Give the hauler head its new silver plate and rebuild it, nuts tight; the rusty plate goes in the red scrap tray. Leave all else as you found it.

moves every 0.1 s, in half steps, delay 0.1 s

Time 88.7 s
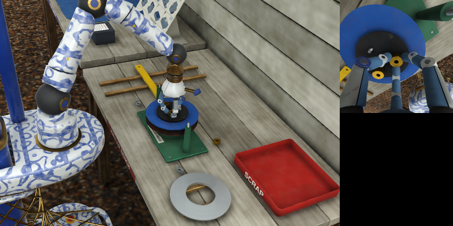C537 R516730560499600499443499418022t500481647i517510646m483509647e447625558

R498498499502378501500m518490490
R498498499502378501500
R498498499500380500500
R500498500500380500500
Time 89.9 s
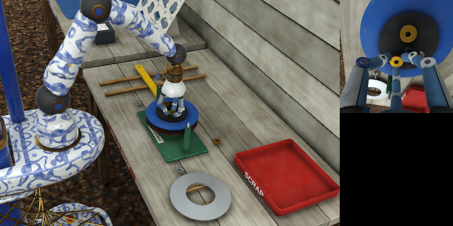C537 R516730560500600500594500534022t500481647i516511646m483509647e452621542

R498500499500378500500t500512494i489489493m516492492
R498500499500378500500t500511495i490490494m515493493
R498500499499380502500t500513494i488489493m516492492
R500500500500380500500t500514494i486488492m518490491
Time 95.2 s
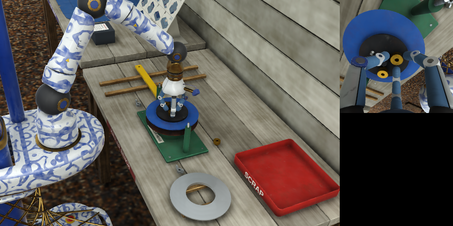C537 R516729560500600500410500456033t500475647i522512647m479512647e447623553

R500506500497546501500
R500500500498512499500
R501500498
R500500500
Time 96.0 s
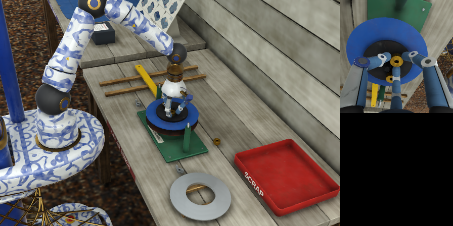C537 R516730560499600500401499486026t500479647i519510647m481511647e446625559

R500500500500496500500t500501499i497499498m501499499e498504508
Rt500505497i491495495m507496496
R500500500500472500500t500509495i487493493m512494494
R500500500500426500500
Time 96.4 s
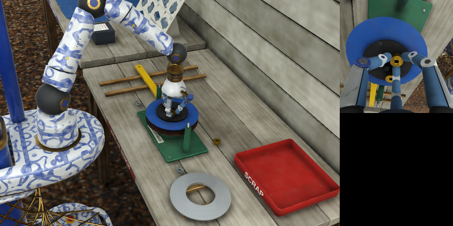C537 R516730560499600500402499482023t500481646i517510647m483510646e446626561

R500500500500392500500i488492494
R500498500500380500500t500509496i487492493m512494494
R500498500500380500500t500510496i486491493m514494493
R500498500502378501500t500511495i484490491m516493492
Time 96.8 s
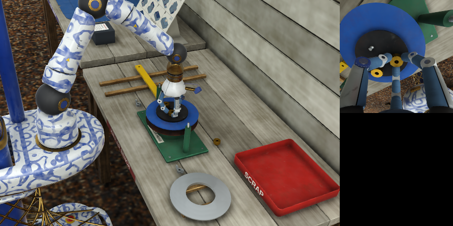C537 R516730560500600499442499418022t500481646i517510646m482509646e447624555

R500498500502380501500t500512495i484489491m517493492
R500498500500380500500
R500498500500380500500
R500498500500380500500
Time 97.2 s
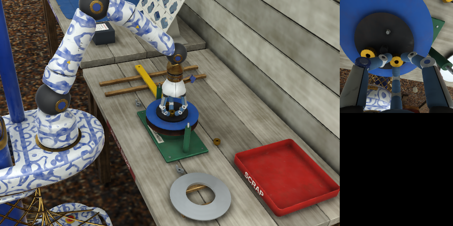C537 R516730560499600500526500404022t500482646i517509646m483509646e449622549

R501500498500380500500
R500500500500380500500
R500498500502380501500
R500498500502380501500
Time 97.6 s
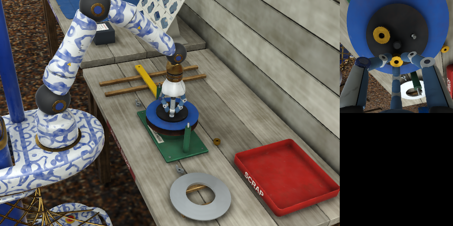C537 R516730560500600500591500459022t500481646i517509646m483509646e451621544

R500500500500380500500
R500500500500380500500
R502498501500380500500
R502500501500380500500
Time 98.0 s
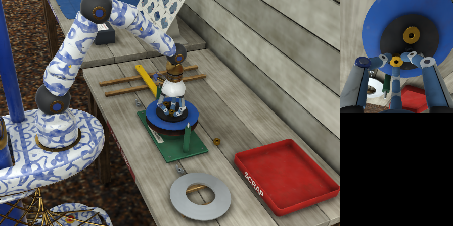C537 R516730560500600500584500554022t500481646i517509646m483509646e453620538

R500500500500378500500
R500500500500380500500
R500500500500380500500
R500500500500380500500
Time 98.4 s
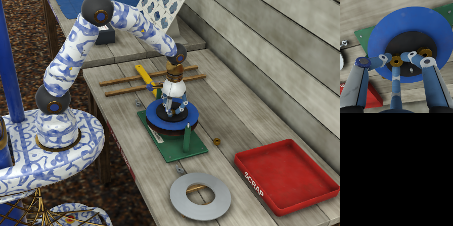C537 R516730560500600500523500597022t500481646i517509646m483509646e454620535

R500500500500380500500
R500500500500380500500
R500500500500380500500
R499500502500378500500
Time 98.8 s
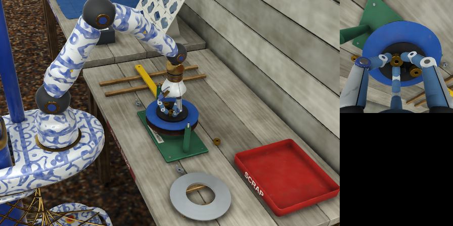C537 R516730560499600500431500572022t500481646i517509646m483509646e456621530

R499500502500380500500
R500500500500380500500
R500500500500380500500
R500500500500378500500
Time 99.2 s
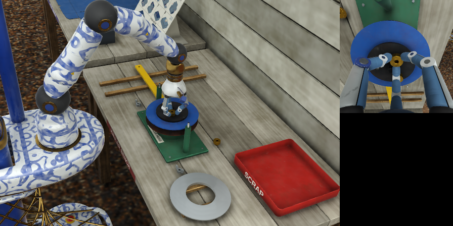C537 R516730560500600500400500504022t500481646i517509646m483509646e458621526

R500500500502406501500e515508467
R500500500502452501500
hold
Rt500508497i488493495m512496495
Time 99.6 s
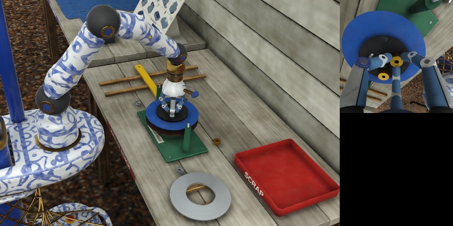C537 R516730560499600500413499452022t500481646i517509646m483509646e460623521

hold
Rt500504498i494496497m506498497
R500500500500502500500t500501500i499500500m500499500e503502493
R500500500500504500500t500499500i501500500m499500500e505504489
Rt500499500i501500500m499500500e504504491
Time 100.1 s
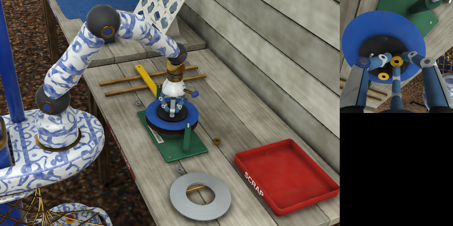C537 R516729560499600500412500452024t500481646i518510647m483510646e460623520

R500498500500528500500t500498499i501501499m499501499
R500492500500574500500t500497499i502501499m498501499
R499490502500608500500t500497500m498501500
R499494502500620500500i502501500
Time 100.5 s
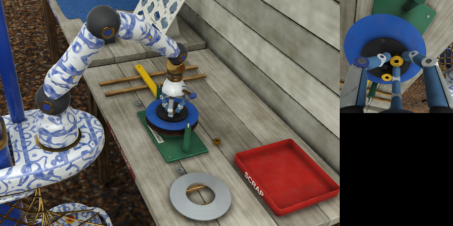C537 R516728560500600500401500487029t500477646i520510646m481511646e459622522

R500498500499620502500i501501500
R500500500499622502500i501501500m499501500
R500500500500622500500t500499500
R500500500498620499500i500501500
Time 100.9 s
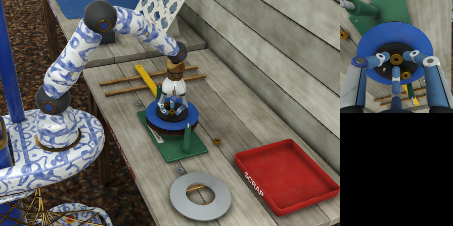C537 R516728560499600500420499559032t500476646i521511646m479512646e457621526

R501500498498620499500
R500500500500620500500
R500498500500620500500
R500498500500620500500
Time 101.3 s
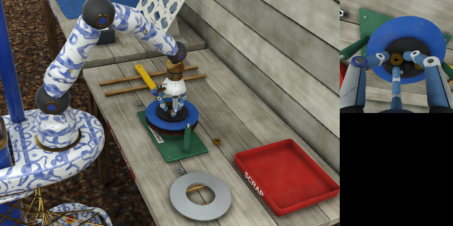C537 R516728560500600500506500600033t500475646i521512646m479512646e455620532

R500500500500620500500
R498500499500620500500
R500500500500620500500
R500500500500620500500
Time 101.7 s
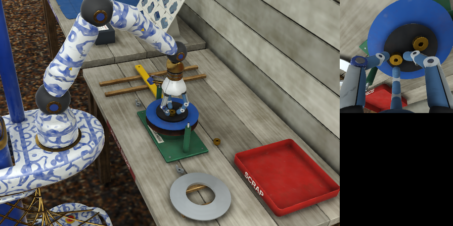C537 R516728560500600500574501567033t500475646i521512646m479512646e453620535

R500500500500620500500
R500500500500622500500
R500500500500622500500
R500500500500620500500
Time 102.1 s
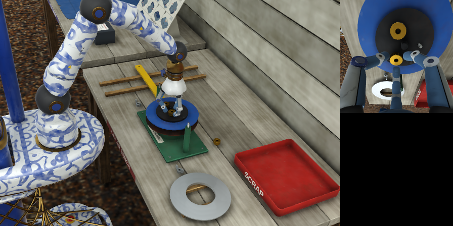C537 R516728560499600500597501474033t500475646i521512646m479512646e452620540

R500498500500620500500
R500498500500620500500
R500500500500620500500
R500500500498620499500
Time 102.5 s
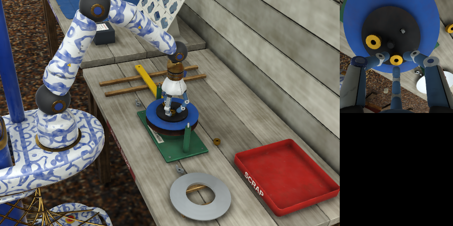C537 R516728560499600500551501414033t500475646i521512646m479512646e451621543

R500500500498620499500
R500500500501620498500
R501500498500620500500
R500500500500620500500
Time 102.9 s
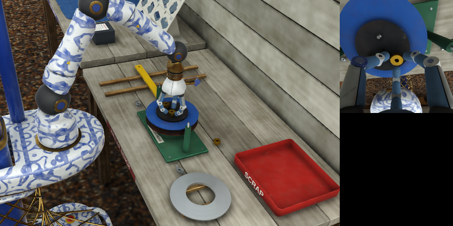C537 R516728560499600500466500406033t500475646i521512646m479512646e449621547

R500502500498620499500
R498506499498620499500e491512540
R498508499500594500500e492516545
R499504502500548500500
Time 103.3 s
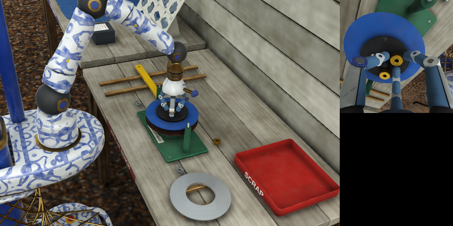C537 R516729560500600500406499466033t500475646i521512646m479512646e447623554

hold
R501500498
hold
hold
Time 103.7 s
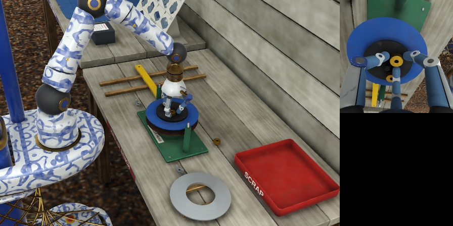C537 R516730560499600500401499487033t500475646i521512646m479512646e447624557

R500500500500498500500t500502500i498499500m501499500
R500500500500496500500t500504500i496498500m503498500e499504506
R500500500500496500500t500504500i496498500e498504508
R500500500500496500500t500504500i496498500m503498500
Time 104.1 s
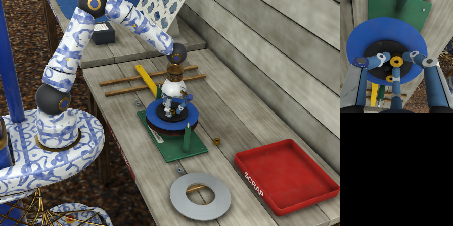C537 R516730560499600500401499485028t500478646i519511646m480511646e447625558

Rt500504500i500499500m503498500
R500500500500490500500t500499500m504498500
R500500500500450500500t500504498i494496497m505497498
R500500500500406500500t500508496i488493494m509495495
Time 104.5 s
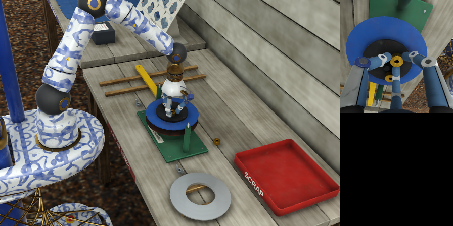C537 R516730560499600500405499470025t500480646i518511647m482509647e447624557

R501498498500384500500t500510496i486492493m511495494
R500498500500378500500t500510495i486491493m513494493
R500498500500380500500t500511495i486490492m515494492
R500498500500380500500t500512495i485489492m516494492
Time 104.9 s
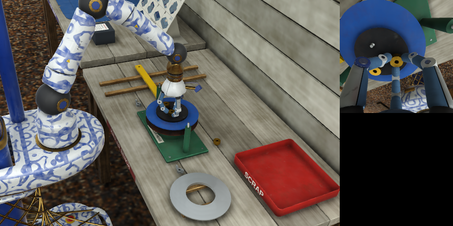C537 R516730560499600500452499412022t500481646i516511646m482508646e448623552

R500498500500380500500i486489492
R500498500502380501500
R500498500502380501500
R501498498500380500500
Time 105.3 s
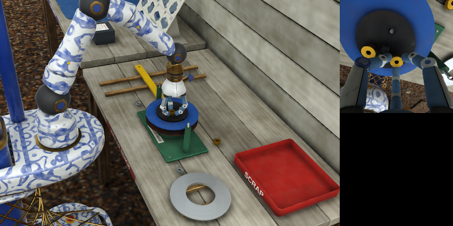C537 R516730560499600500537500407022t500481646i516511646m483509646e450621547

R500498500500380500500
R500498500500378500500
R500498500500380500500
R502498501500380500500
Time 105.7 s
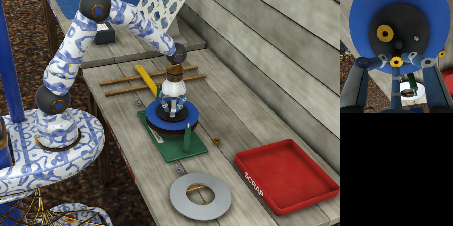C537 R516730560500600500595500470022t500481646i516511646m483509646e451621542

R502498501500380500500i486488492m517495492
R500498500500380500500
R500498500500380500500
R502498501499378502500
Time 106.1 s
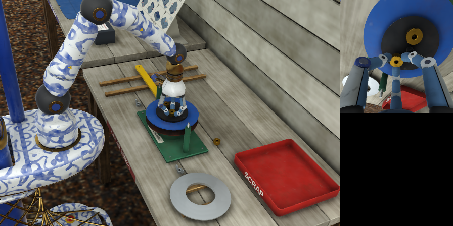C537 R516730560500600500584500554022t500481646i517510646m483509646e453620538

R500498500499380502500
R499498502500380500500
R499498502500380500500
R499498502500380500500
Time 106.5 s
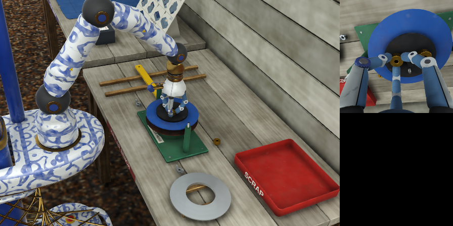C537 R516729560499600500512500599022t500481646i517509646m484510646e455621533

R499498502502380501500
R498498499502380501500m514494492
R498498499500378500500
R498498499500378500500
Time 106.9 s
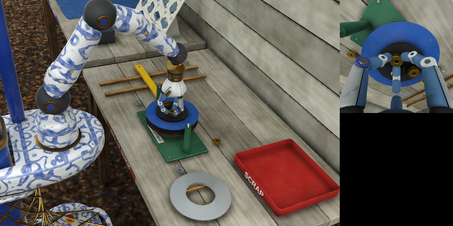C537 R516729560499600500431499573022t500481646i517509646m484510646e456621529

R500500500500380500500
R500500500500380500500
R498498499502380501500
R498498499502388501500e512508468
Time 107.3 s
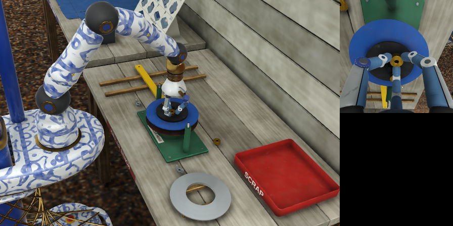C537 R516729560499600499400499493022t500481646i517509646m484510645e458622525

R500500500502428501500
R500498500500472500500
hold
hold
